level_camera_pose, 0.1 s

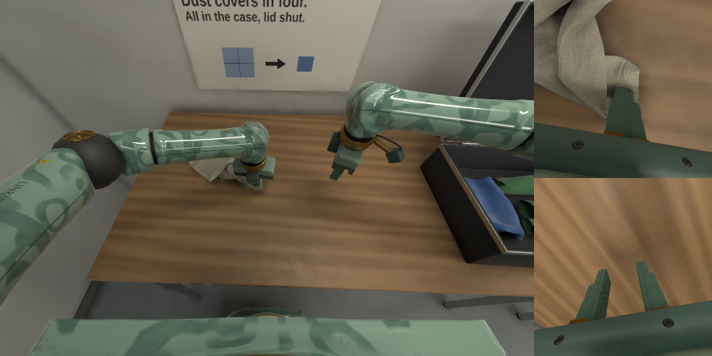R 186 423 331, -1 99 11, -38 10 -92, 33. L -33 531 365, 2 99 14, 99 0 -14, 0. Base. Head 0 54. Camera 547, 0 81 58, 100 0 0
R546606333499599511462510408033 L492633341502599514599500486000 B500500500 E500500

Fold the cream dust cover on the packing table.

L492632341502599513599500486001
